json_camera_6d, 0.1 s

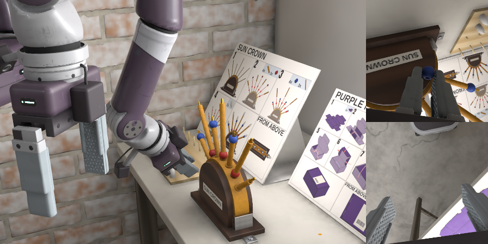R -124 66 556, 5 94 34, 38 -33 86, 94. L 11 92 1057, 52 44 73, -31 -70 64, 17. Base. Camera 1317, -5 -94 -34
{"right": {"position": [-0.124, 0.066, 0.556], "rotation": [-0.924, -0.085, 0.374, 0.380, -0.328, 0.865], "gripper": 0.094}, "left": {"position": [0.011, 0.092, 1.057], "rotation": [-0.798, 0.557, 0.230, -0.306, -0.703, 0.642], "gripper": 0.017}, "base": [0.000, 0.000, 0.000]}

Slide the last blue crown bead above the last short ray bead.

{"right": {"position": [-0.125, 0.066, 0.557], "rotation": [-0.924, -0.084, 0.374, 0.380, -0.330, 0.864], "gripper": 0.094}, "left": {"position": [0.033, 0.094, 1.011], "rotation": [-0.818, 0.509, 0.267, -0.301, -0.775, 0.555], "gripper": 0.013}, "base": [0.000, 0.000, 0.000]}
